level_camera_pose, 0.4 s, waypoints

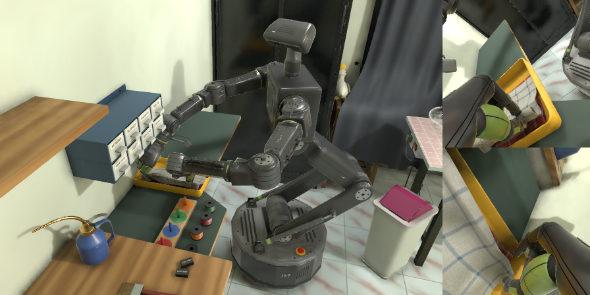R -308 809 1094, -43 89 16, -26 5 -96, 21, tips 15 22 124, 15 72 125, 6 44 74, -10 40 66, -22 39 59. L -125 809 1026, -9 98 17, -27 14 -95, 0, tips 15 -38 125, 16 -53 126, 6 -45 63, -10 -43 56, -22 -42 51. Base. Camera 1574, 0 53 85, 100 0 0
R423702523457589516474505404021t500500500i500500500m500500500r500500500l500500500 L469702506491598517473514405000t500500500i500500500m500500500r500500500l500500500 B500500500

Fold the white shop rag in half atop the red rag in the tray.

R423706524456589516474504404020m500500499 L469702507491598517473514405000t502481493i503516493l501501500
